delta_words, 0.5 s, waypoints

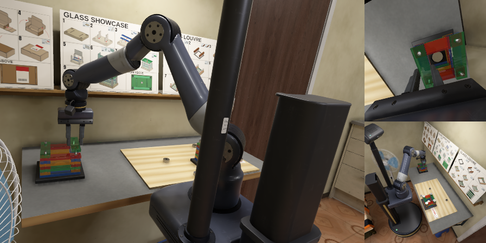R -342 349 839, -1 100 0, -89 -1 -46, 29. Base. Camera 463, 3 26 97, 99 -14 0

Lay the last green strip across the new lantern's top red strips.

R right 1 down 17 open 10 B500500500
